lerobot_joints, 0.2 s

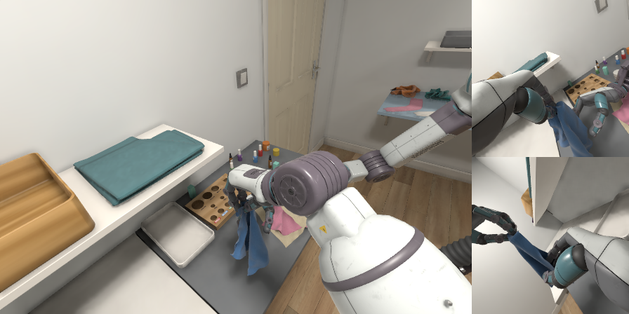R joints 51 10 -34 83 98 -42 18, 728 196 202, -33 94 -3, 94 33 0, 22, tips 22 37 153, 30 79 155, 6 79 155. L joints 66 51 -29 113 60 -68 13, 751 239 342, 23 -12 -97, -85 46 -26, 0, tips 21 -53 153, 30 -70 156, 6 -67 154. Torso joints 483. Base. Camera 632 605 755, 27 -78 -57, -96 -27 -9
{"right_j1.pos": 51.5, "right_j2.pos": 9.9, "right_j3.pos": -33.9, "right_j4.pos": 82.9, "right_j5.pos": 98.1, "right_j6.pos": -41.9, "right_j7.pos": 18.5, "right_grip.pos": 19, "right_thumb_x.pos": 21.7, "right_thumb_y.pos": 36.5, "right_thumb_z.pos": 153.4, "right_index_x.pos": 29.8, "right_index_y.pos": 79.1, "right_index_z.pos": 154.8, "right_middle_x.pos": 6.0, "right_middle_y.pos": 78.9, "right_middle_z.pos": 154.7, "left_j1.pos": 66.2, "left_j2.pos": 51.2, "left_j3.pos": -28.8, "left_j4.pos": 113.0, "left_j5.pos": 59.5, "left_j6.pos": -68.3, "left_j7.pos": 12.6, "left_grip.pos": 0, "left_thumb_x.pos": 21.4, "left_thumb_y.pos": -52.9, "left_thumb_z.pos": 152.6, "left_index_x.pos": 30.5, "left_index_y.pos": -70.3, "left_index_z.pos": 155.5, "left_middle_x.pos": 6.1, "left_middle_y.pos": -66.6, "left_middle_z.pos": 154.0, "t1.pos": 482.9, "forward.pos": 0.0, "left.pos": 0.0, "turn_left.pos": 0.0}

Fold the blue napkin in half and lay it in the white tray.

{"right_j1.pos": 51.8, "right_j2.pos": 9.7, "right_j3.pos": -33.8, "right_j4.pos": 82.3, "right_j5.pos": 98.1, "right_j6.pos": -42.0, "right_j7.pos": 18.2, "right_grip.pos": 11, "right_thumb_x.pos": 21.7, "right_thumb_y.pos": 41.5, "right_thumb_z.pos": 153.4, "right_index_x.pos": 29.8, "right_index_y.pos": 73.1, "right_index_z.pos": 154.8, "right_middle_x.pos": 6.0, "right_middle_y.pos": 72.9, "right_middle_z.pos": 154.8, "left_j1.pos": 66.2, "left_j2.pos": 51.2, "left_j3.pos": -28.8, "left_j4.pos": 113.0, "left_j5.pos": 59.5, "left_j6.pos": -68.3, "left_j7.pos": 12.6, "left_grip.pos": 0, "left_thumb_x.pos": 22.7, "left_thumb_y.pos": -64.4, "left_thumb_z.pos": 148.5, "left_index_x.pos": 29.5, "left_index_y.pos": -58.7, "left_index_z.pos": 151.4, "left_middle_x.pos": 6.4, "left_middle_y.pos": -62.4, "left_middle_z.pos": 152.0, "t1.pos": 482.9, "forward.pos": 0.1, "left.pos": 0.0, "turn_left.pos": 0.0}
